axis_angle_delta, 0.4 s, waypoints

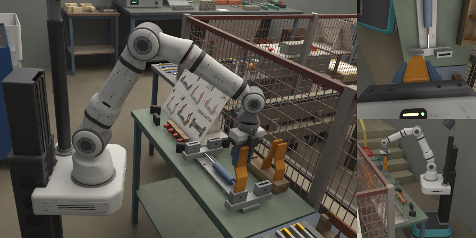R 572 -110 1027, 1 -3 -100, 92 39 -1, 45. Base. Camera 236 -1028 1657, 10 88 -46, 99 -7 9

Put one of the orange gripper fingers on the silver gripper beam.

position: 0.0 0.0 -0.9; rotation: 0.06 -1.00 0.07 0.2; gripper: 3.5
base: 0.0 0.0 0.0
